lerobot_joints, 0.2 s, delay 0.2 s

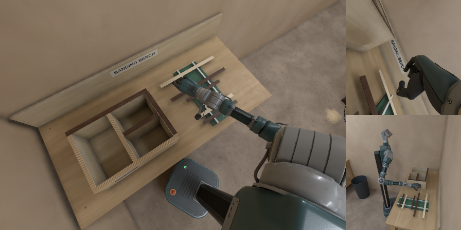R joints -32 26 17 104 8 -4 -6, 414 -425 920, 56 -41 -72, 83 24 51, 17, tips 17 25 106, 17 69 108, 6 44 74, -10 40 66, -22 40 59. Torso joints 866. Base. Camera 275 -32 1645, 12 -30 -95, -88 -48 4
{"j1.pos": -32.2, "j2.pos": 25.9, "j3.pos": 17.5, "j4.pos": 103.5, "j5.pos": 8.4, "j6.pos": -4.0, "j7.pos": -6.1, "grip.pos": 17, "thumb_x.pos": 16.6, "thumb_y.pos": 24.9, "thumb_z.pos": 106.2, "index_x.pos": 16.9, "index_y.pos": 69.2, "index_z.pos": 108.1, "middle_x.pos": 6.5, "middle_y.pos": 43.7, "middle_z.pos": 73.7, "ring_x.pos": -9.6, "ring_y.pos": 40.2, "ring_z.pos": 66.2, "little_x.pos": -21.7, "little_y.pos": 39.5, "little_z.pos": 59.0, "t1.pos": 866.2, "forward.pos": 0.0, "left.pos": 0.0, "turn_left.pos": 0.0}

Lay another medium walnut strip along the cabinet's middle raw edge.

{"j1.pos": -31.5, "j2.pos": 24.5, "j3.pos": 21.2, "j4.pos": 102.7, "j5.pos": 10.3, "j6.pos": -15.0, "j7.pos": 3.1, "grip.pos": 17, "thumb_x.pos": 16.5, "thumb_y.pos": 24.8, "thumb_z.pos": 106.2, "index_x.pos": 16.8, "index_y.pos": 69.3, "index_z.pos": 108.0, "middle_x.pos": 6.5, "middle_y.pos": 43.8, "middle_z.pos": 73.1, "ring_x.pos": -9.6, "ring_y.pos": 40.2, "ring_z.pos": 66.3, "little_x.pos": -21.6, "little_y.pos": 39.5, "little_z.pos": 59.1, "t1.pos": 866.9, "forward.pos": -0.1, "left.pos": -0.1, "turn_left.pos": 0.0}
